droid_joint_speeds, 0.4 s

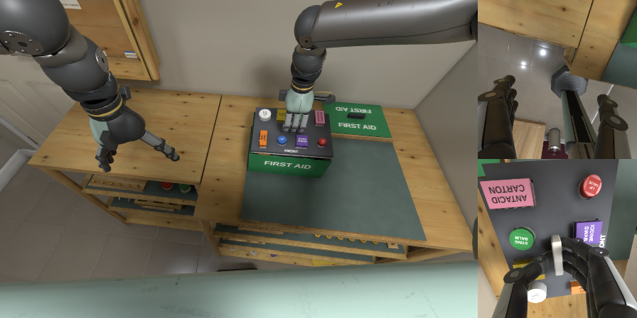R joints 110 24 -126 85 -66 20 -21, 595 -201 1028, -2 -4 -100, -98 18 1, 8, tips 0 -13 144, 23 12 147, 0 12 146, -23 12 146. L joints 133 45 -120 131 -72 23 -98, 409 210 1141, 0 0 -100, 0 -100 0, 126, tips 0 76 145, 23 -74 147, 0 -74 147, -23 -74 147. Torso joints 833. Base. Camera 127 -3 1547, 55 -3 -84, -4 -100 0

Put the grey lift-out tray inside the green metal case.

[-0.03, 0.00, 0.00, 0.01, 0.02, -0.03, 0.01, 1.00, 0.000, 0.000, 0.000, 0.000, 0.000, 0.000, 0.000, 0.000, 0.000, 0.000, 0.000, 0.000, 0.00, 0.00, 0.00, 0.00, 0.00, 0.00, 0.00, 0.00, 0.000, 0.000, 0.000, 0.000, 0.000, 0.000, 0.000, 0.000, 0.000, 0.000, 0.000, 0.000, 0.000, 0.000, 0.000, 0.000]
